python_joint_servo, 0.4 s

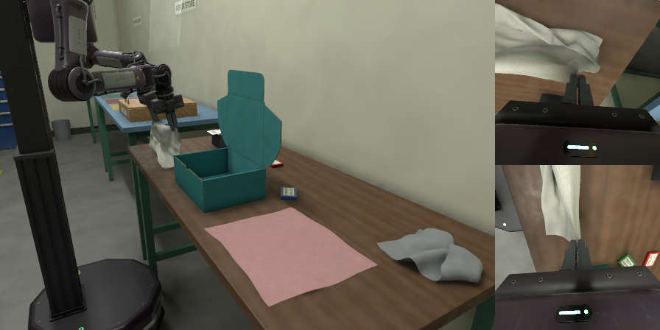R joints -12 15 -35 112 13 -84 112, 362 -82 155, 19 1 -98, 98 4 19, 2. L joints 11 41 -50 115 -62 -68 124, 347 136 155, 29 2 -96, -9 100 -1, 2. Torso joints 945. Base. Camera -9 -1341 446, 46 83 -33, 87 -49 0
right.servo_j([-0.209, 0.256, -0.612, 1.956, 0.227, -1.473, 1.959])
right.gripper.move(0.002)
left.servo_j([0.197, 0.722, -0.875, 2.008, -1.081, -1.180, 2.165])
left.gripper.move(0.002)
torso.move(0.945)
base.move(0.000, 0.000, 0.000)

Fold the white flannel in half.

right.servo_j([-0.153, 0.432, -0.779, 2.139, 0.316, -1.548, 2.119])
right.gripper.move(0.001)
left.servo_j([0.060, 0.660, -0.683, 2.177, -1.369, -1.316, 2.298])
left.gripper.move(0.000)
torso.move(0.946)
